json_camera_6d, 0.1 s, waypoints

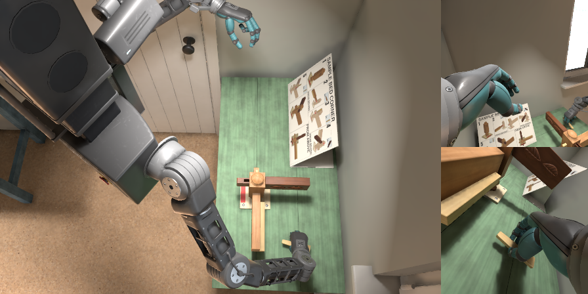R 293 393 1590, 4 37 93, 13 -92 36, 15, tips 15 34 123, 23 65 125, 6 64 125, -10 41 58. L 81 -332 1269, 31 82 48, -90 9 42, 27, tips 15 -26 124, 24 -67 125, 6 -68 125, -10 -40 66. Base. Camera 2442, -4 -37 -93
{"right": {"position": [0.293, 0.393, 1.590], "rotation": [-0.991, -0.104, 0.089, 0.129, -0.922, 0.364], "gripper": 0.015, "thumb": [0.015, 0.034, 0.123], "index": [0.023, 0.065, 0.125], "middle": [0.006, 0.064, 0.125], "ring": [-0.010, 0.041, 0.058]}, "left": {"position": [0.081, -0.332, 1.269], "rotation": [-0.303, 0.563, -0.769, -0.902, 0.090, 0.422], "gripper": 0.027, "thumb": [0.015, -0.026, 0.124], "index": [0.024, -0.067, 0.125], "middle": [0.006, -0.068, 0.125], "ring": [-0.010, -0.040, 0.066]}, "base": [0.000, 0.000, 0.000]}

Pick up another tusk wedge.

{"right": {"position": [0.292, 0.386, 1.579], "rotation": [-0.992, -0.100, 0.080, 0.122, -0.925, 0.360], "gripper": 0.001, "thumb": [0.016, 0.046, 0.119], "index": [0.022, 0.059, 0.123], "middle": [0.005, 0.056, 0.122], "ring": [-0.010, 0.042, 0.056]}, "left": {"position": [0.081, -0.332, 1.270], "rotation": [-0.303, 0.563, -0.769, -0.902, 0.090, 0.421], "gripper": 0.027, "thumb": [0.015, -0.026, 0.124], "index": [0.024, -0.068, 0.126], "middle": [0.006, -0.068, 0.126], "ring": [-0.010, -0.040, 0.066]}, "base": [0.000, 0.000, 0.000]}
